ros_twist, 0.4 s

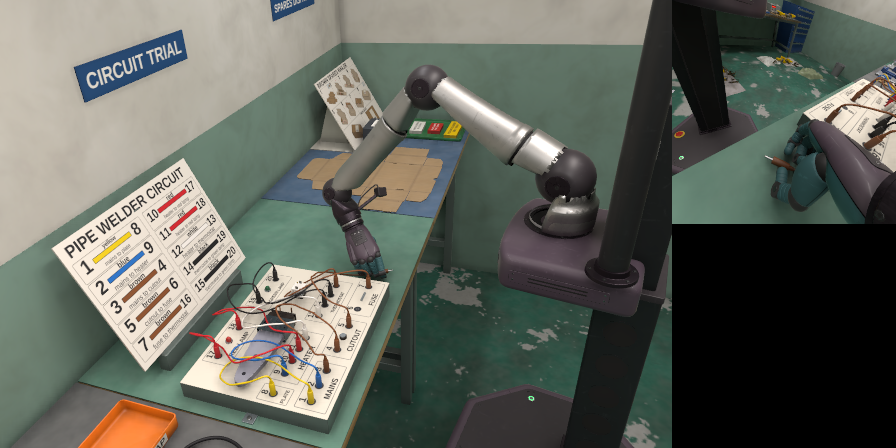R 452 68 785, -27 -22 -94, -64 77 0, 10, tips 17 29 106, 17 65 108, 6 44 75, -10 40 66, -22 39 60. Base. Camera -59 1083 1591, 46 -73 -50, -86 -50 -7

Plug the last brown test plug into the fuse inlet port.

twist: {linear: {x: -0.001, y: 0.000, z: -0.011}, angular: {x: 0.00, y: 0.00, z: 0.00}}
gripper: {position: 0.010}
thumb: {thumb_x: 0.000, thumb_y: 0.000, thumb_z: 0.000}
index: {index_x: 0.000, index_y: 0.000, index_z: 0.000}
middle: {middle_x: 0.000, middle_y: 0.000, middle_z: 0.000}
ring: {ring_x: 0.000, ring_y: 0.000, ring_z: 0.000}
little: {little_x: 0.000, little_y: 0.000, little_z: 0.000}
cmd_vel: {linear: {x: 0.000, y: 0.000}, angular: {z: 0.000}}
